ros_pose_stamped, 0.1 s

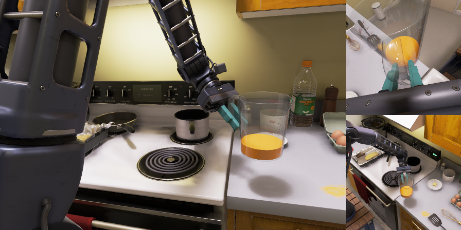R 605 -338 164, -44 -63 -64, -82 57 0, 22. Camera -35 -348 394, 91 28 -30, 27 -96 -5
pose: {position: {x: 0.6054, y: -0.3378, z: 0.1645}, orientation: {x: 0.418, y: -0.803, z: 0.197, w: 0.376}}
gripper: {position: 0.0217}

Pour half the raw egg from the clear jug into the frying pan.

pose: {position: {x: 0.6115, y: -0.3035, z: 0.1809}, orientation: {x: 0.334, y: -0.840, z: 0.162, w: 0.397}}
gripper: {position: 0.0000}
